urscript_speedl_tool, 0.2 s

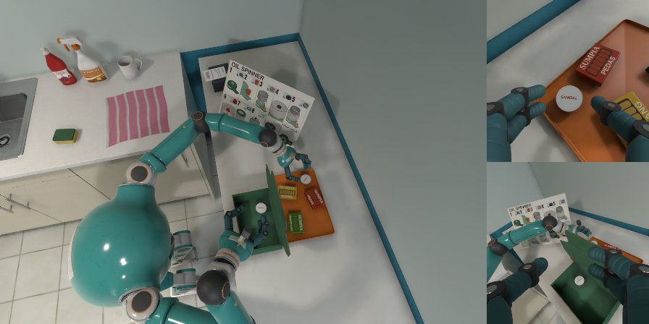R -12 774 231, 36 46 81, 84 22 -49, 48, tips 0 -33 146, 12 32 146, -12 32 147. L 203 1092 512, 63 71 -32, -57 15 -81, 54, tips 0 37 145, 12 -35 146, -12 -35 146. Base. Camera 1164, -4 89 46, 100 4 0

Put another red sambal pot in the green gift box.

speedl(in_tool([0.000, 0.000, 0.000, 0.00, 0.00, 0.00]), a=5) # right
rq_move(157) # right
set_thumb([0.000, 0.000, 0.000]) # right
set_index([0.000, 0.000, 0.000]) # right
set_middle([0.000, 0.000, 0.000]) # right
speedl(in_tool([-0.003, 0.000, 0.001, -0.02, -0.02, 0.00]), a=5) # left
rq_move(145) # left
set_thumb([0.000, 0.000, 0.000]) # left
set_index([0.000, 0.000, 0.000]) # left
set_middle([0.000, 0.000, 0.000]) # left
set_base([0.000, 0.000, 0.00])
